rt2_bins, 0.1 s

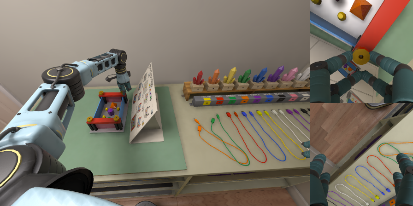R 431 -339 274, 0 0 -100, 24 97 0, 112, tips 19 -66 131, 19 66 131, -19 66 131, -19 -66 131. L 573 470 114, -1 0 -100, 50 86 0, 21, tips 18 18 130, 19 -19 131, -19 -4 127, -19 6 127. Base. Head 27 45. Camera 126 37 601, 63 32 -71, 45 -89 0

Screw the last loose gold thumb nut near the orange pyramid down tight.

0 128 128 128 128 128 128 0 128 128 128 128 128 128 128 128 128 128 128 128 128 128 128 128 128 124 240 128 128 128 128 128 128 128 128 128 128 128 128 128 128 128 128 128
